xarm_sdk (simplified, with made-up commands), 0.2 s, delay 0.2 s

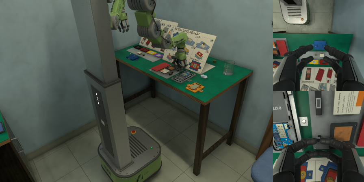R 539 -50 821, 0 0 -100, 0 100 0, 5, tips 18 -10 131, 18 11 131, -18 6 130, -18 -6 130. L 353 430 1085, 0 -1 -100, 1 100 -1, 29, tips 18 23 146, 18 -23 146, -18 -22 146, -18 23 146. Base. Camera -580 -1045 1585, 47 69 -54, 79 -60 -8
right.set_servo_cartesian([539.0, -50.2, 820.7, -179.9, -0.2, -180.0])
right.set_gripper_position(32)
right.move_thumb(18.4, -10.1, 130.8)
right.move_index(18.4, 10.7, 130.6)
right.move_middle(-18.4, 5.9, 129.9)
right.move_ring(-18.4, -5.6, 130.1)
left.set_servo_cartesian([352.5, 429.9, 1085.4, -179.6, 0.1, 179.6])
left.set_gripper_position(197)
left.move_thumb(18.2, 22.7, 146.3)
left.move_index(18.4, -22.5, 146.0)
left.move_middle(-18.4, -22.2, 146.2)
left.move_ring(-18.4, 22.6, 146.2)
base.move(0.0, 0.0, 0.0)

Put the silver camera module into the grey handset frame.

right.set_servo_cartesian([554.8, -116.0, 834.2, -179.9, -0.2, -179.9])
right.set_gripper_position(0)
right.move_thumb(18.4, -4.4, 127.5)
right.move_index(18.4, 1.6, 125.5)
right.move_middle(-18.4, -1.8, 125.7)
right.move_ring(-18.4, 2.1, 126.0)
left.set_servo_cartesian([352.4, 429.8, 1085.5, -179.6, 0.1, 179.6])
left.set_gripper_position(199)
left.move_thumb(18.2, 23.4, 146.3)
left.move_index(18.4, -22.6, 146.0)
left.move_middle(-18.4, -22.4, 145.9)
left.move_ring(-18.4, 22.7, 146.2)
base.move(-0.1, 0.0, 0.0)
